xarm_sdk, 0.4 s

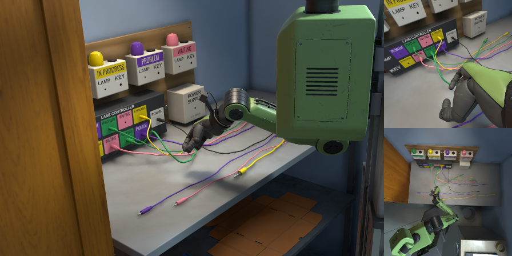R 417 -248 910, 58 39 -72, 36 -91 -22, 14, tips 17 27 107, 17 67 107, 6 43 74, -10 41 66. Base. Camera 54 935 1455, 25 -90 -36, -97 -25 -6
arm.set_servo_cartesian([416.8, -248.2, 909.8, -163.2, -41.6, 10.0])
arm.set_gripper_position(121)
arm.move_thumb(17.4, 26.7, 106.6)
arm.move_index(17.2, 67.4, 107.5)
arm.move_middle(6.3, 43.3, 74.0)
arm.move_ring(-10.2, 40.5, 66.0)
base.move(0.0, 0.0, 0.0)

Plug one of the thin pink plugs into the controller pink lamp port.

arm.set_servo_cartesian([418.2, -247.3, 909.7, -163.4, -41.8, 10.4])
arm.set_gripper_position(122)
arm.move_thumb(17.2, 26.1, 105.9)
arm.move_index(16.9, 67.1, 107.4)
arm.move_middle(6.3, 43.1, 74.4)
arm.move_ring(-10.2, 40.5, 66.1)
base.move(0.0, 0.0, 9.1)
